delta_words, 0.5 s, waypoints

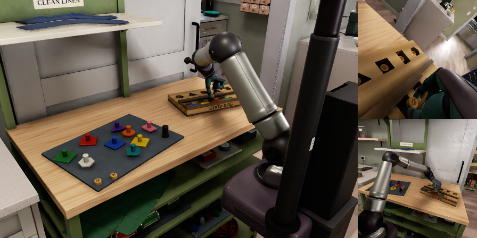R 174 553 1367, 3 100 3, 69 -5 72, 9, tips 15 29 124, 15 62 126, 7 44 67, -10 42 59, -22 41 54. Base. Camera 625, 1 45 89, 100 -2 0

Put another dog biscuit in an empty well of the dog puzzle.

R down 19 tipaway 0 close 1t500499500i500501500m500500501r500500501l500500501 B500501500
